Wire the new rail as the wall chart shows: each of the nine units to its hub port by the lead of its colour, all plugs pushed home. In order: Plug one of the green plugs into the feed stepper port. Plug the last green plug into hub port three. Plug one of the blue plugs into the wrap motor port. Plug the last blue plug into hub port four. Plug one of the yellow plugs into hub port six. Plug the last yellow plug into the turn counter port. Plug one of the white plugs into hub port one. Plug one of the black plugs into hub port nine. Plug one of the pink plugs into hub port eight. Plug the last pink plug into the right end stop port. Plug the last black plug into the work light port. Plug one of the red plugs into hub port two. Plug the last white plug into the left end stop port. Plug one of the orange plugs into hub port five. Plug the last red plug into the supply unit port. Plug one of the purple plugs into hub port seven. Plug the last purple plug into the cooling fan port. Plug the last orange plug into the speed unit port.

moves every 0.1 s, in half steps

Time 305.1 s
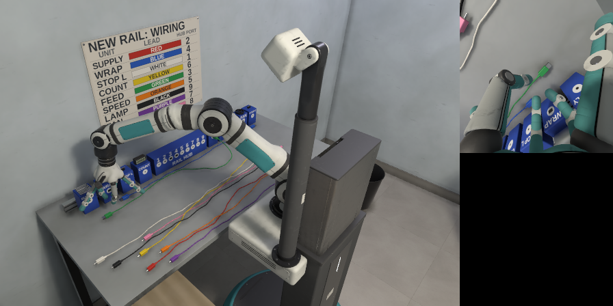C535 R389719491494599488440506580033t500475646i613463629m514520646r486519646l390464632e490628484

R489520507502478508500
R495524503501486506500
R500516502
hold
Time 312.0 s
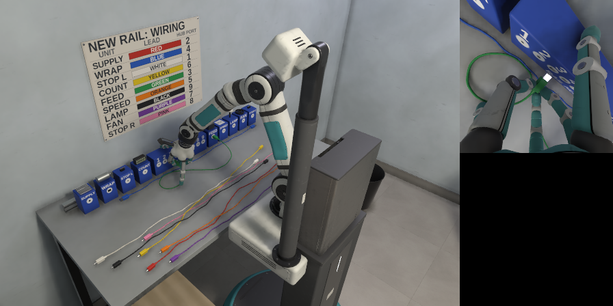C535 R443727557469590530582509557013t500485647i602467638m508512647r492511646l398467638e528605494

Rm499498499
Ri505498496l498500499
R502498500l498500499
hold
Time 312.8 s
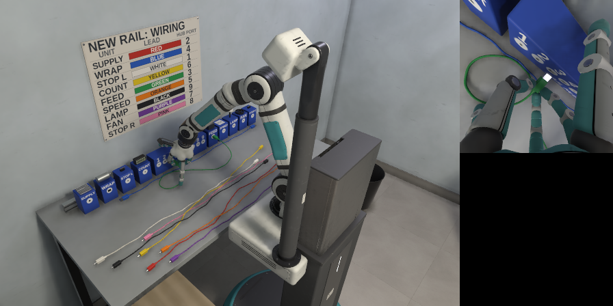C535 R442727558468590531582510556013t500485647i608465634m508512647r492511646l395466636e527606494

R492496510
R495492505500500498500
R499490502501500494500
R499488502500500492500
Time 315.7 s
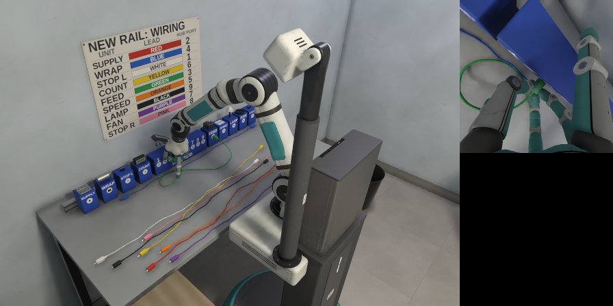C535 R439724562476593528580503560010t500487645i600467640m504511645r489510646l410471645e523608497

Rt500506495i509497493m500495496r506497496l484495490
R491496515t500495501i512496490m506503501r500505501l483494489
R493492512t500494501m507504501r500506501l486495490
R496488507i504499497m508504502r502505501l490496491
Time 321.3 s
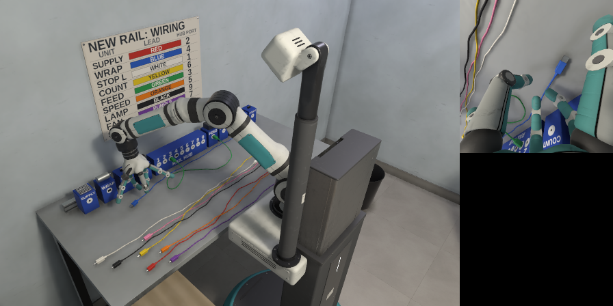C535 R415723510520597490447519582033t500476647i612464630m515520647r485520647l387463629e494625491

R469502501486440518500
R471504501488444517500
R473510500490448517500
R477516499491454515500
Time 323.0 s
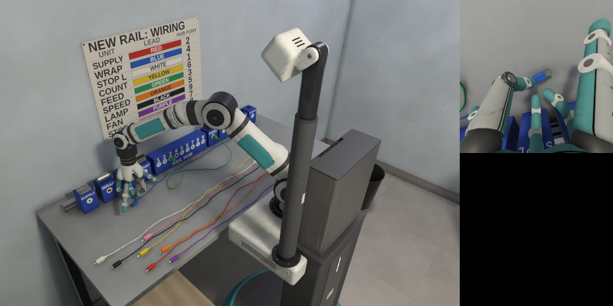C535 R405731508500599487408505538022t500482644i609465633m512516645r489515645l390464631e494625491

R505510488500512510500t500501500i502499498m499499500r501499500l501500500
R504516493500508508500t500499500i503499497m500501500r499501500l499499499
R503520495t500499501i504499496m500500501r499500501
R504516499r499501501
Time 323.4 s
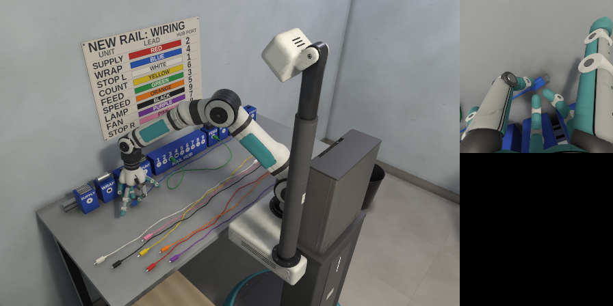C535 R405735506493599488410499544025t500480646i610464632m512517646r488516646l388463630e496624491

R502510500t500500501i503499497
R502504501t500504500m498497500r503497500
R504504499t500505500m497495500
Rt500505500m497495500r503497501
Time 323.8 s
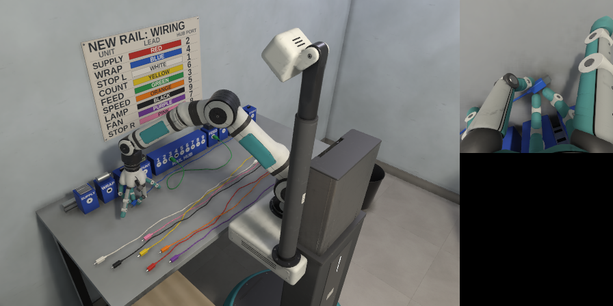C535 R405736506493599488410499543022t500482647i610464632m511516647r489515646l388463629e495624491

Rt500505500m497495500r502497501
Rm496495500r502497501
Rt500502499m498498499r500499500
Rt500505497i502499498m497496497r502497498l501501501
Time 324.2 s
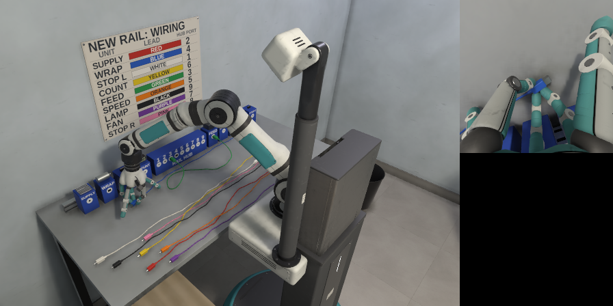C535 R405736506493599488410499543015t500484648i610464631m509512648r491513647l388463629e496624491

Rt500509495i499500501m496493495r503495496l505502505
R504498499t500511493i495502504m495491494r505493495l506502505
R504488499t500511494i493502506r504493496l506502505
R502474500i493502505l506502505
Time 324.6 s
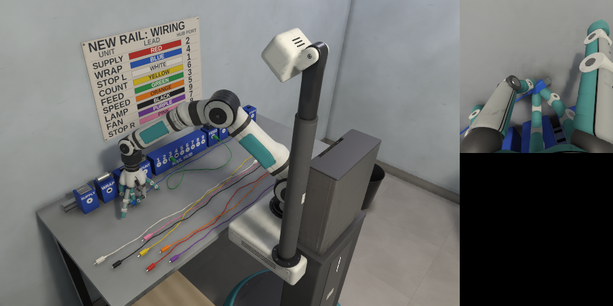C535 R405736506494599488410500543013t500486646i606465635m508512647r492512646l393465634e496624491

R502462500t500510495i494502505l506502505
R502458500i495502504l506502504
R504460499i494502504l506502504
R502474501i498501501l505502504
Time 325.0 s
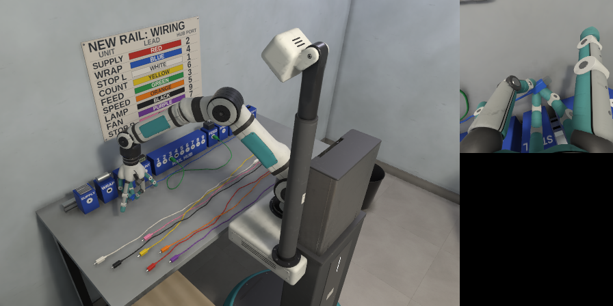C535 R405728506493599488410499543013t500485647i601467639m508512647r492512646l399467639e499621490

R502490501r503494496l507502504
Ri498501501m496492495l504502503
Ri496501502l501500500
R502494500500502500500i495501503r502494497l501500500
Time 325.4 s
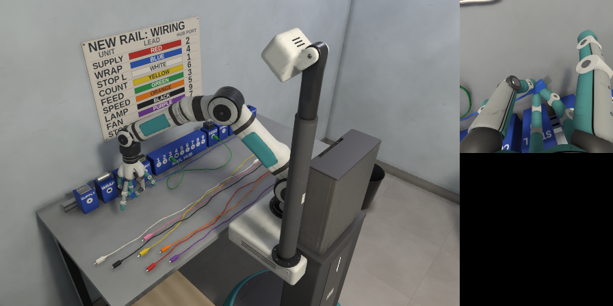C535 R405726506493599488410500543013t500485647i597469642m508512647r492512645l405469643e499621490

R501478498502510501500
R501460496502518501500i496501502m497492496l502501501
R500460492503528503500i498501501l503501502
R498468490503540505500
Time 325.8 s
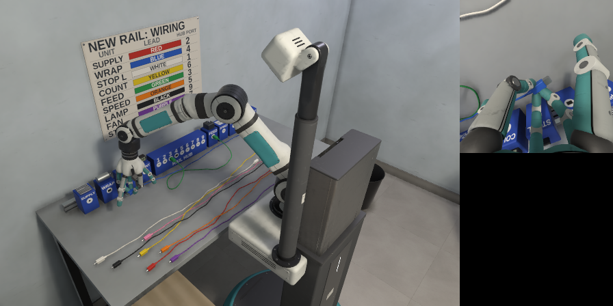C535 R405720505491599490417498555013t500485647i592470644m508512647r492512646l407470644e502618488

R495478489504550507500i499501500l502501501
R495484487504556509500
R494488485503560512500i498501501
R495492487501562512500
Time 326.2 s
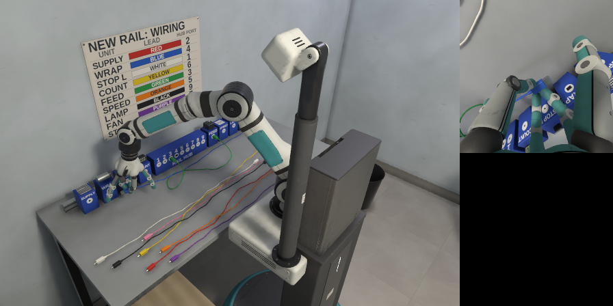C535 R403717503482598499447491584013t500485647i591471644m508512647r492512646l409471645e506614485

R493494487499562515500i498500501r502493497l501500500
R491498488499562515500
R491502488498560517500
R491504490495560520500
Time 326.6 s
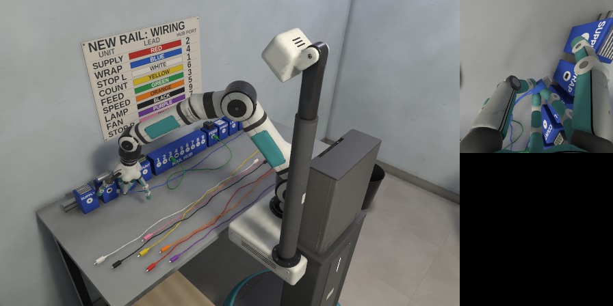C535 R400717500473596509492488599013t500485647i589471645m508512647r492512646l410471645e508613481

R490506492493558520500
R488508495495554520500
R487512499494546518500
R486514501494538516500
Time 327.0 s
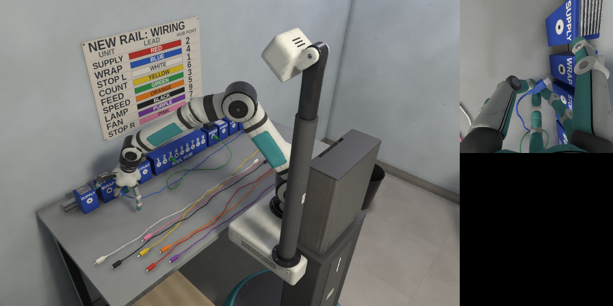C535 R397719499465592517529494595013t500485647i589471645m508512647r492512646l410471645e508612479

R484516510495526512500
R485518514498516509500
R492510510499510504500
hold
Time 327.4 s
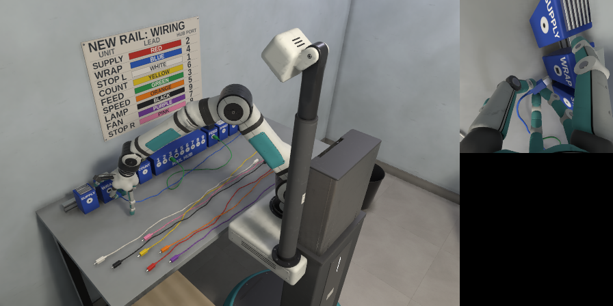C535 R393723501461590520547500588013t500485647i589471645m508512647r492512646l410471645e505615480

Rt500511494m498491496l501500500
hold
R500498502t500509495m498492496r501494497
R496500507t500508496m499494497r500495498
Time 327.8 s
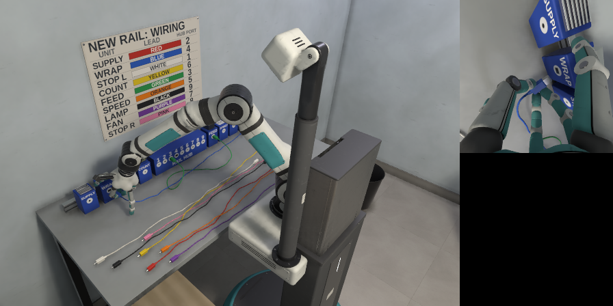C535 R393723502461590520547500588013t500485647i589471645m509511647r492512646l411471645e505615480

R491502513498500500500t500506497i501500499m500495498r499496499l499500500
R491504513i503499498m500496498r499497499l497499499
R492506510t500505498i506498497m500497499r498498500l494498497
R496510507i508498496l492498496
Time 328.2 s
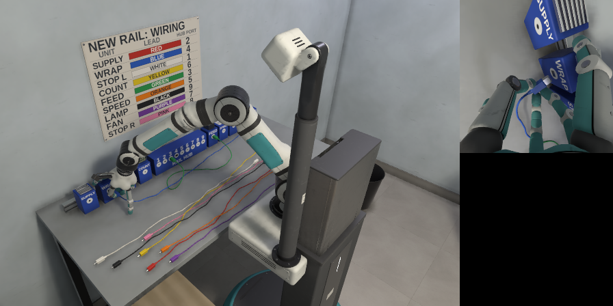C535 R391724504461590520547501588014t500485647i592470644m509512647r491512646l409470644e503616481

R499512504t500504498i508498496m500497499l492498496
R501506504i507498496l493498496
R502500501i505498497r500498499l495498497
Ri504499497m500497499l496499497
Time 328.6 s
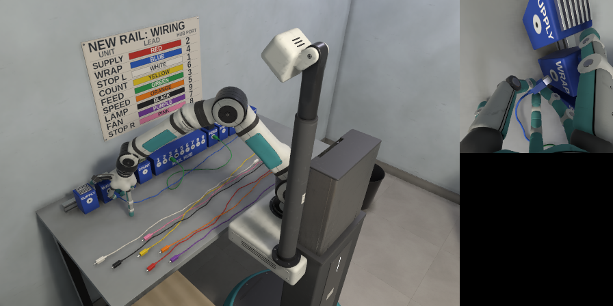C535 R390726505461590520547501588015t500485647i600468639m509512647r491513647l400467639e502617481

R504498499500498500500i503499498
Ri503499498m500498499l497499498
hold
R500498502
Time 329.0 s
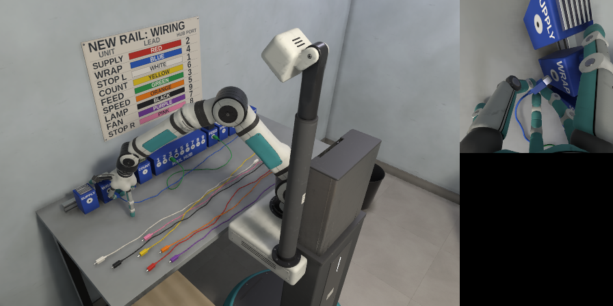C535 R390726505461590519546501589015t500485647i604466637m509512647r491513646l396466636e502617482

R498500507499502504500i501500499l499500499
R494500510499504506500
R494498510
R494496508500502502500
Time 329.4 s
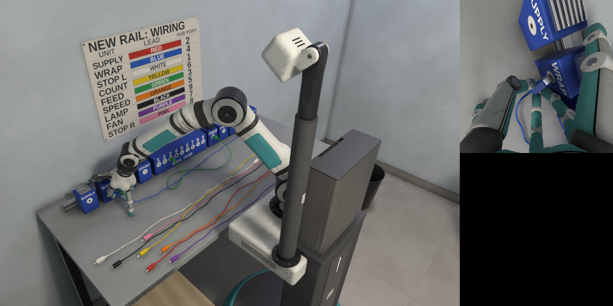C535 R389727506459589520548502588015t500485647i605466636m509512647r491513646l395466636e501618482

R495494503500506500500
R497490497500510500500
R497488495500512502500
R495488495500512502500
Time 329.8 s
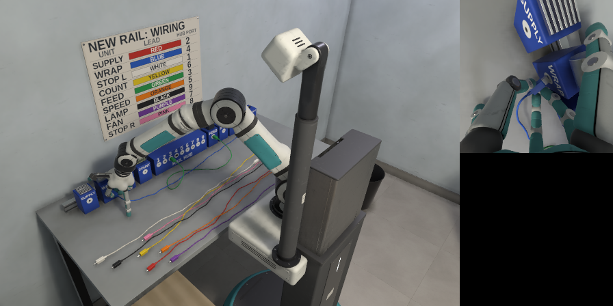C535 R388726506460589522552502585015t500485647i605466636m509512647r490513646l395466636e500618481

R495488497500512500500
R495488497500512500500
R497492497
R500494498500502502500
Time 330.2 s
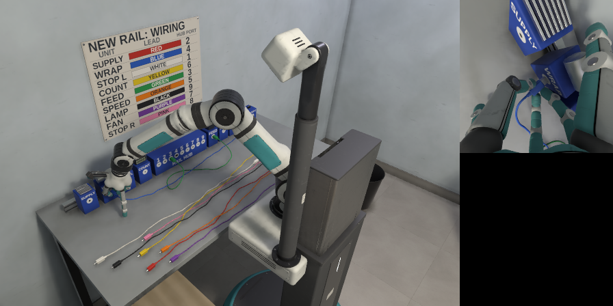C535 R386724506463589525559502580015t500485647i605466636m509513647r490513646l395466636e499619481

hold
hold
Rt500505497i501499499m499494498r502496498l499499499
R502500500t500515491i499500501m494487493r508489493l501500501
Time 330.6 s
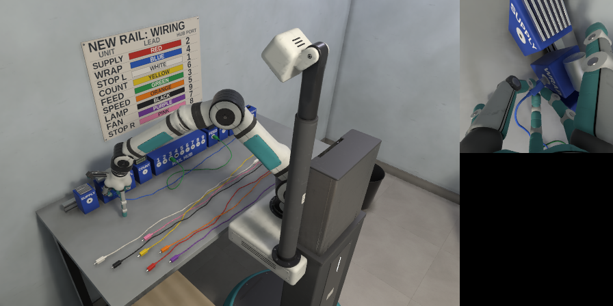C535 R386724505462589525560502580015t500485647i605466635m508513647r490513646l395466635e499619480

R502502501t500524483i496501503m489480486r513482486l504501503
R499502504t499529478i494502504m486476481r516478482l506502504
R496500507i494502504r514478482l506502504
R494498508i494502504l506502504
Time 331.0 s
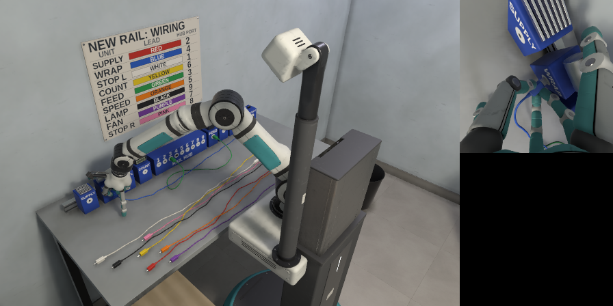C535 R386725506462589525560502580011t500487646i600467639m506512646r492511645l400467639e499620481

R492498510t499528479i493502504l507502504
R492498510t499528479i493502504m489477483l507502504
R491498513t499528479i494502503l506502503
R489498513t499528479i495502503l505502503
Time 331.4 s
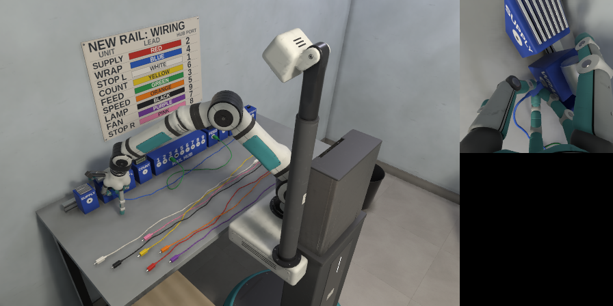C535 R385725507462589525559502580011t500487646i593470643m505512646r491511645l407470643e498620481

R487498515
R486500518m488477482r516480483
R486500520
hold
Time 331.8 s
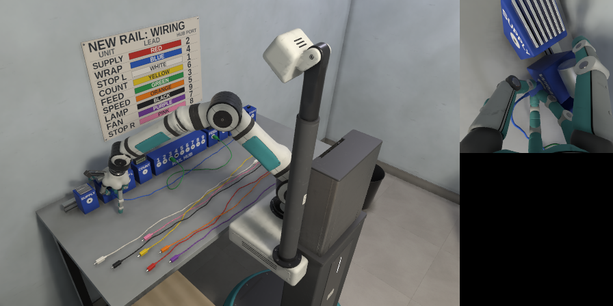C535 R384724507463589526560502580010t500486646i590471645m500511644r489509645l410471645e497621481

R490502517
R490502517
hold
R499500502500500500500
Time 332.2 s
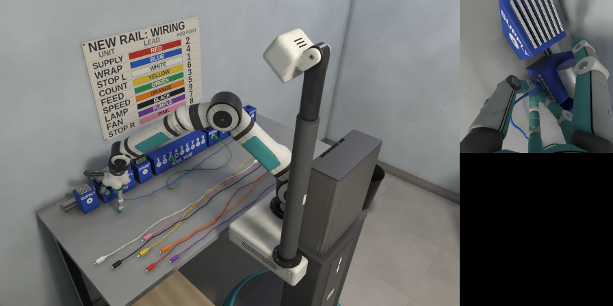C535 R384724507462589526560502580010t500486646i590471645m499511644r488509645l410471645e497621481

hold
R499500506
hold
R502498501
hold
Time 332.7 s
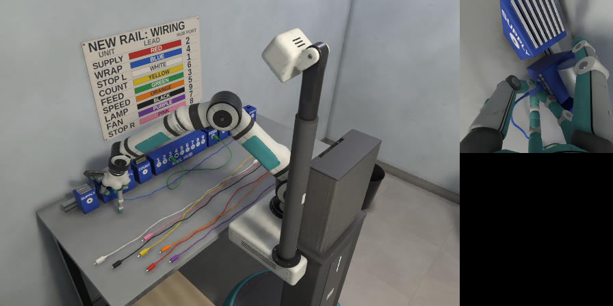C535 R384724507462589526560502580010t500486646i590471645m500511644r489509645l410471645e497621481

hold
Rr517481483
R502498500m493477483r516481483
Ri499500500m492478483r515481483
Rm492478482
hold
Rr514481483
R501498504t500517490m497487492r507489492
R495500514t500502499m502499499r498499499
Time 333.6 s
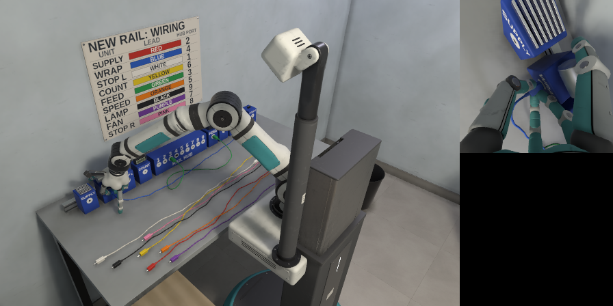C535 R384724507462589526560502580010t500486646i589471645m501511644r489509645l410471645e497621481

R490500519t500499500m504500500r497500500
Rm505501500r498501500
Rt500500499m508502502r500501500
Rt500500499r500501500
